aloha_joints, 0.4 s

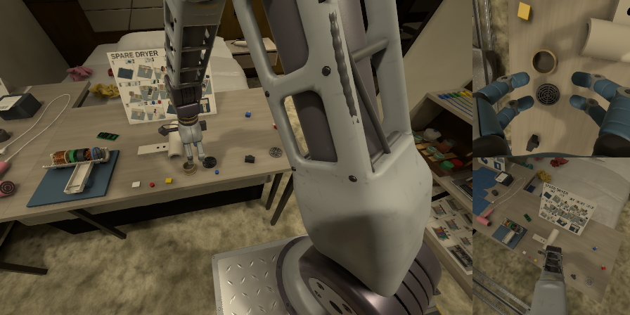R joints -27 32 115 9 32 9, 730 246 70, -1 9 -100, 99 17 0, 54, tips 19 -36 137, 18 34 134, -18 34 134, -18 -34 135. Torso joints 394. Base. Camera 292 175 559, 62 -12 -78, -20 -98 0
[-0.467, 0.559, 2.001, 0.159, 0.561, 0.165, 0.43, 0.019, -0.036, 0.137, 0.018, 0.034, 0.134, -0.018, 0.034, 0.134, -0.018, -0.034, 0.135, 0.394, 0.000, 0.000, 0.000]

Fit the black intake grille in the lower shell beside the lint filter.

[-0.482, 0.613, 2.035, -0.072, 0.507, 0.361, 0.43, 0.019, -0.035, 0.135, 0.018, 0.035, 0.134, -0.018, 0.035, 0.134, -0.018, -0.034, 0.135, 0.394, 0.000, 0.000, 0.000]
